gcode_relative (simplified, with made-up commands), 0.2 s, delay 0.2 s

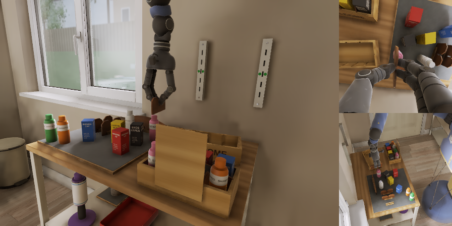R 776 -136 178, -1 4 -100, -12 99 4, 0, tips 0 -11 176, 15 10 177, -15 10 177. Base. Camera 178 -525 300, 85 48 -24, 50 -87 4

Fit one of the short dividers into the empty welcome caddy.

G91 G1 X6.1 Y-47.0 Z0.6 A0.0 B-0.1 C0.9 S0.0
